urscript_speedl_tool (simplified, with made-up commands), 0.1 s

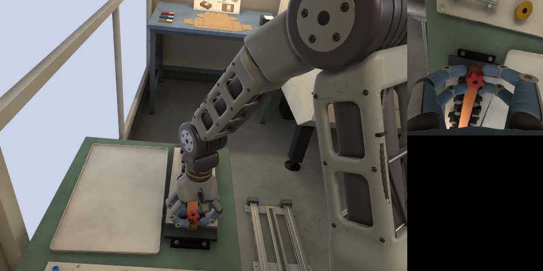R 35 625 549, 0 100 0, -97 0 -22, 25, tips 19 -21 130, 18 20 130, -18 20 131, -18 -21 130. Base. Camera 1518, 6 56 83, 100 -10 0

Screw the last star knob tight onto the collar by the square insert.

speedl(in_tool([-0.001, -0.005, -0.001, 0.00, 0.01, -2.19]), a=5)
rq_move(207)
set_thumb([0.000, 0.014, 0.001])
set_index([0.000, -0.016, 0.003])
set_middle([0.000, -0.019, -0.001])
set_ring([0.000, 0.012, 0.003])
set_base([0.000, 0.000, 0.00])
